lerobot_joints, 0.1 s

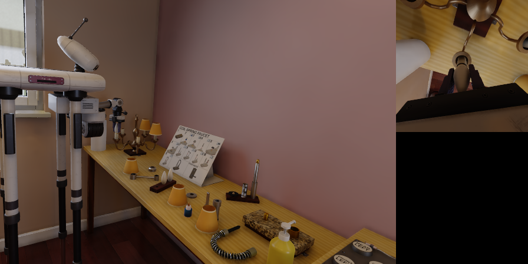R joints -96 95 81 84 86 98 161, 579 467 202, 1 1 -100, 52 -86 0, 33. Torso joints 667. Base. Camera -237 -1476 637, 64 75 -19, 77 -63 9
{"j1.pos": -96.3, "j2.pos": 95.2, "j3.pos": 81.5, "j4.pos": 84.1, "j5.pos": 85.9, "j6.pos": 98.3, "j7.pos": 160.5, "grip.pos": 30, "t1.pos": 667.1, "forward.pos": 0.0, "left.pos": 0.0, "turn_left.pos": 0.0}

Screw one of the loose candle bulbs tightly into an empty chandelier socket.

{"j1.pos": -96.3, "j2.pos": 95.3, "j3.pos": 81.5, "j4.pos": 84.1, "j5.pos": 86.1, "j6.pos": 98.2, "j7.pos": 160.6, "grip.pos": 43, "t1.pos": 667.2, "forward.pos": 0.0, "left.pos": -0.1, "turn_left.pos": 0.0}
